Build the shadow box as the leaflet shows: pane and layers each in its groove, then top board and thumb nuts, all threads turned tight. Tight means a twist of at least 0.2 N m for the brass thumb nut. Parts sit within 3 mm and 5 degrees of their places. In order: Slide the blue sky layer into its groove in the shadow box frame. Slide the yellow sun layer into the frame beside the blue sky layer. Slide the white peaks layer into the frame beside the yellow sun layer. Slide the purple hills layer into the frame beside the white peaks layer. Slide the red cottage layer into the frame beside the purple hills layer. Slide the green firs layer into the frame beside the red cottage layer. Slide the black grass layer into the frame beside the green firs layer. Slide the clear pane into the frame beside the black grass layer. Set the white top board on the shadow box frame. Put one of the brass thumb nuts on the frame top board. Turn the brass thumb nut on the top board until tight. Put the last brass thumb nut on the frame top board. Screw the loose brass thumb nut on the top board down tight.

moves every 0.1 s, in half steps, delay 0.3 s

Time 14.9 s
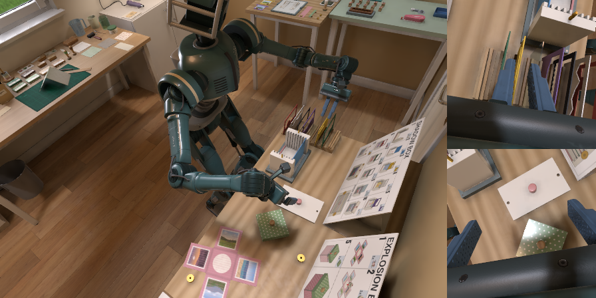C550 R524706372544582537564500423110e442695385 L583715460465581453418497557018e574699549

hold
L498518499
L498536499500502500500
L498538499
L498530499
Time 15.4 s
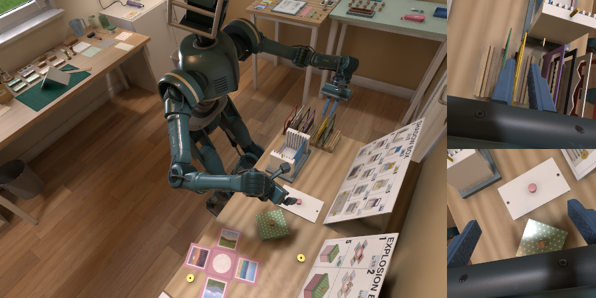C550 R524706372544582537564500423110e442695385 L583717460465581453418497557018e574699549

L500518500
L500506500
hold
L500500500500500500482
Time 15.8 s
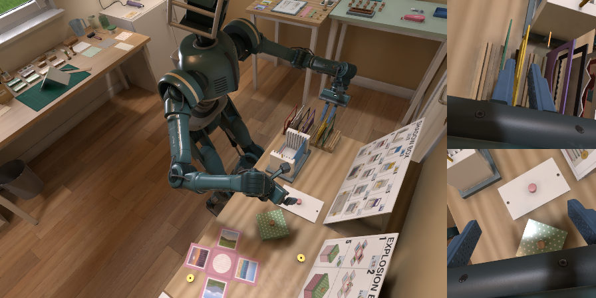C550 R524706372544582537564500423110e442695385 L583723460464581454418497558018e573702550

hold
hold
hold
hold
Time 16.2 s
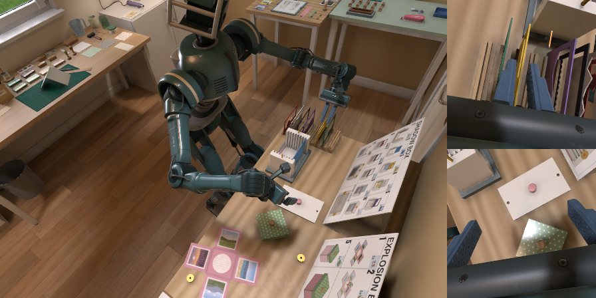C550 R524706372544582537564500423110e442695385 L583723460464581454418497558006e573702550

hold
L500480500
L500456500
L500432500
L498416499499500497500
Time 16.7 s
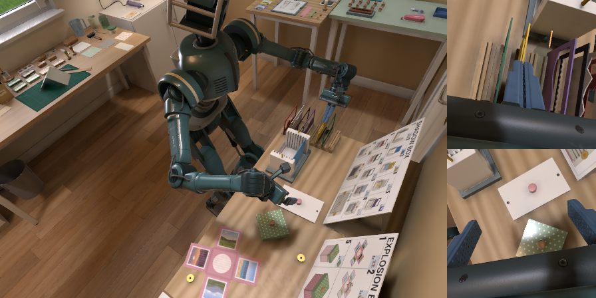C550 R525706372544582537564500423110e442695385 L583723460464581454418497558001e573701550

L495404497
L488404492499500497500e514464471
L471418472499500497500
L452440453500500496500
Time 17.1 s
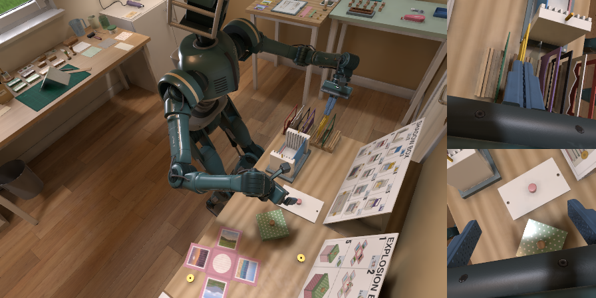C550 R525706372544582537564500423110e442695385 L583707460465581453418498558001e576694547

L437470439502500496500
L429494433504500497500
L428504430
L425506431503500499500
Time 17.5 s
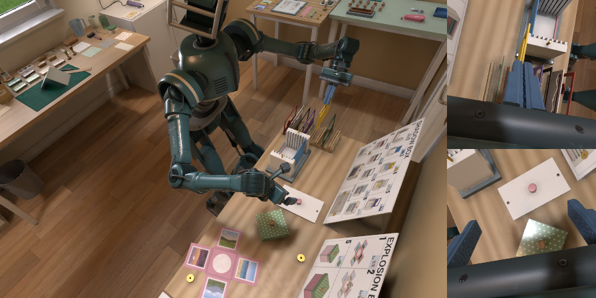C550 R524706372544582537564500423110e442695385 L575691453468582453418501557001e577688537

L425508431504500497500
L430508434
L443506444501500498500e476502445
L459504461501500498500
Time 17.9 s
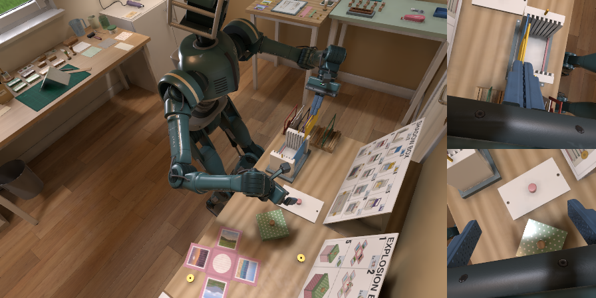C550 R525706372544582537564500423110e442695385 L558692438469584455418500558001e574687523

L479502480
hold
L500500500
hold
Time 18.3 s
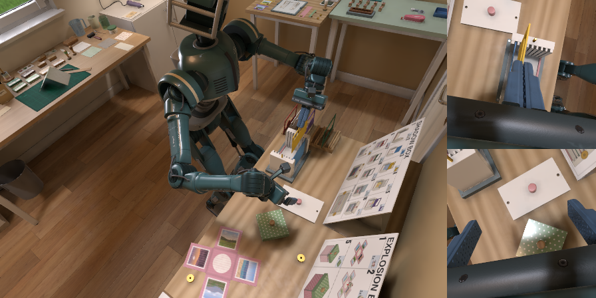C550 R524706372544582537564500423110e442695385 L547693427470585456418501558001e570687514

hold
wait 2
L498514499
L497528496
L497532496
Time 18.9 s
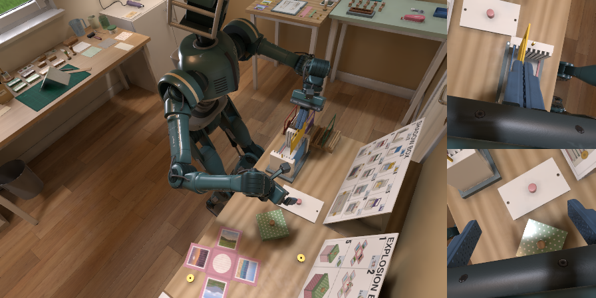C550 R524706372544582537564500423110e442695385 L547693427470585456418501558001e570687514

L497530496
L500532500497500501500
L503536504496500504500
L505544507493500505500
